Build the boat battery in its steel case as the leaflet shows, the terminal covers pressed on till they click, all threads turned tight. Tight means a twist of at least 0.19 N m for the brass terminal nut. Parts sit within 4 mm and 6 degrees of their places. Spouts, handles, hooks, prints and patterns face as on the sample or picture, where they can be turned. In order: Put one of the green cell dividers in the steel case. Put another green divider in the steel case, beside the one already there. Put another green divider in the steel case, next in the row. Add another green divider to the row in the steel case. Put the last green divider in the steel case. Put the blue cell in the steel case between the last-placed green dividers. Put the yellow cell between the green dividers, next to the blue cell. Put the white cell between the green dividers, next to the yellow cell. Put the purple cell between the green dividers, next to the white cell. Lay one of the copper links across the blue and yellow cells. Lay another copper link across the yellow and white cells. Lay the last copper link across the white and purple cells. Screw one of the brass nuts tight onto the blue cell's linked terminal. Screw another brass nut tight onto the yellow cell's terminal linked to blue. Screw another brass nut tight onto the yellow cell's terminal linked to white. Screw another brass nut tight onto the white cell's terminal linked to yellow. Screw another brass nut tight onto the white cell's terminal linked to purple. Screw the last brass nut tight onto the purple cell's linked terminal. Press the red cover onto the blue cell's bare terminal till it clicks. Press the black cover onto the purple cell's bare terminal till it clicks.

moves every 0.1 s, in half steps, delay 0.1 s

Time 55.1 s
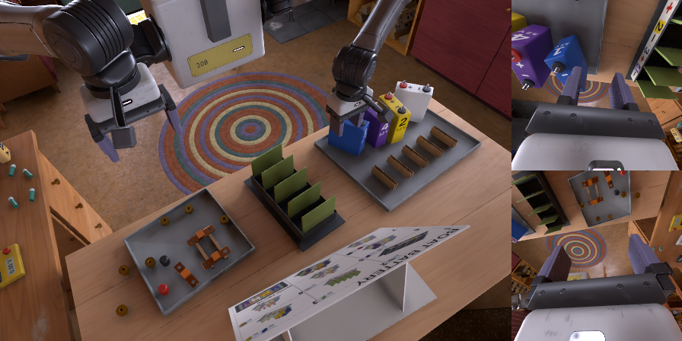C553 R443598341500600500413500451094e376570384 L540664406500600500417499445046e578590473

L522510554502454500500e529518551
L515512537500468500500e519518533
L507508519500484500500e509510518
Le503502507
hold
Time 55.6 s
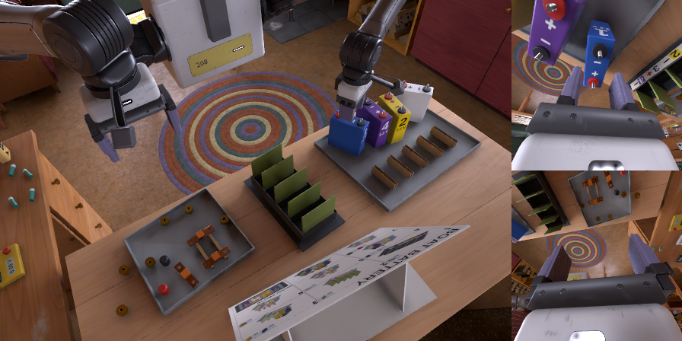C553 R443598341500600500413500451094e376570384 L545666419500600499443499418046e585592486

hold
L500520500
L500540500
L500544500
L500532500
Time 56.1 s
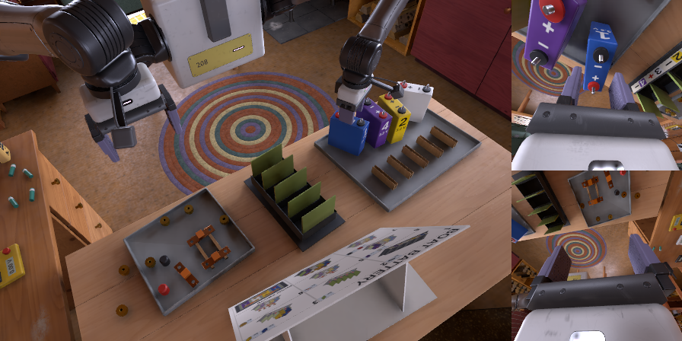C553 R443598341500600500413500451094e376570384 L545670419500600500443500418046e585595485

L500518500
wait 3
L500500500500500500460
L500500500500500500460
L500500500500500500460
hold
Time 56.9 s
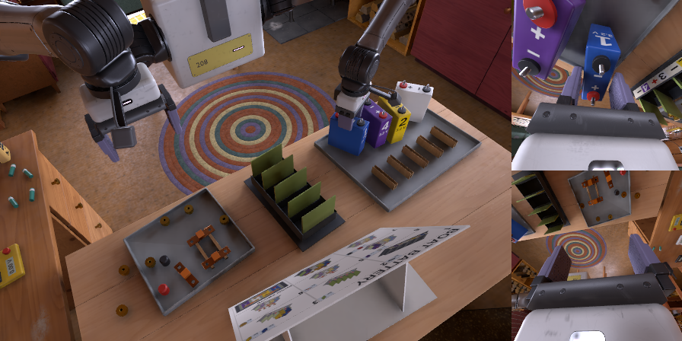C553 R443598341500600500413500451094e376570384 L545674419500600500443500418046e585597483

hold
L500500500500500500490
L500500500500500498490
L500500500500500498490
L500486498
L498460498500502500500
L494434485500512500500
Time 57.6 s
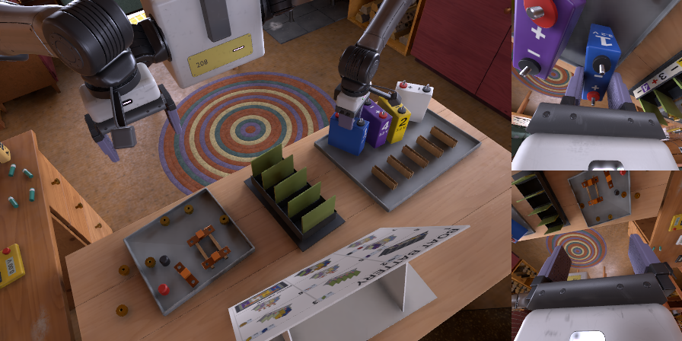C553 R443598341500600500413500451094e376570384 L545674419500600500443500418040e585596483

L487418466500528500500
L475422441498548500500e472468461
L463436424498564500500e465476440
L458446415498572500500e461488427
L457448414500576500500e457494425
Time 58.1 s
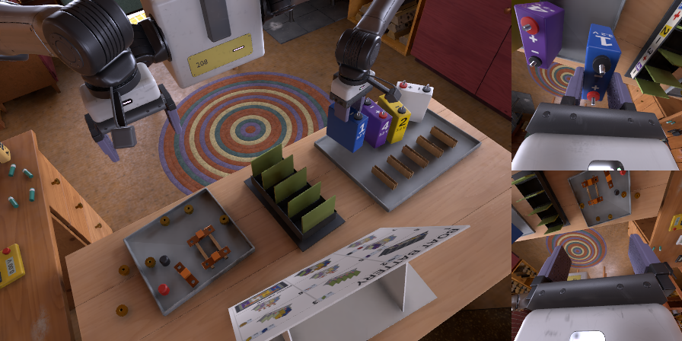C553 R443598341500600500413500451094e376570384 L540657408500600501419500441040e580590476

L459448413498576500500e454496428
L457450412498576500500e450500428
L457456412498576500500e448506427
L457470414500576500500e444512427
L458482415500576500500e440518428
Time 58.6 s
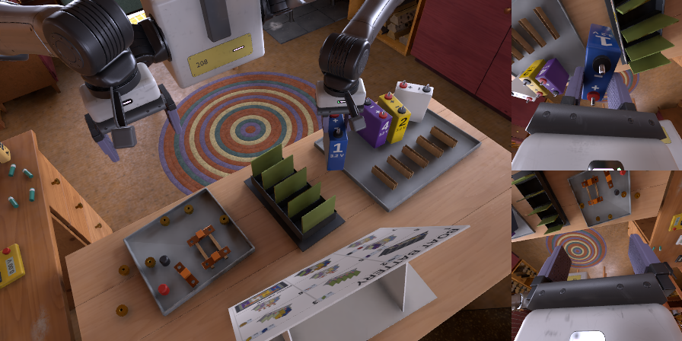C553 R443598341500600500413500451094e376569384 L528645385500600500400500508040e567590456

L458492415500576500500e436524429
L460496417500574502500e433528433
L463498422500568502500e432528439
L471500437498556500500e441522450
L479502454498540498500e457520467
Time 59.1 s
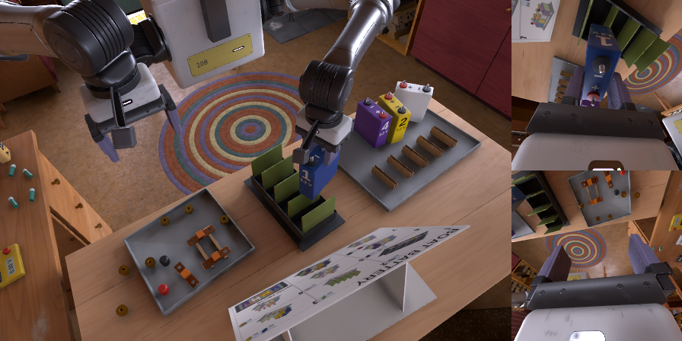C553 R443598341500600500413500451094e376570384 L517643363500600501428499569040e550597437

L490502472498524500500e473512480
L498500488500510500500e489504494
Le496496499
hold
hold
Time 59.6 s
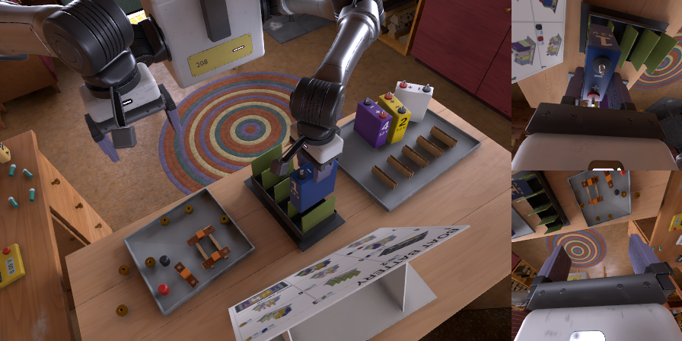C553 R443598341500600500413500451094e376570384 L513645357500600501444500583040e543600432

hold
hold
L502492498
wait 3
L500504500
L500514500
L502518500
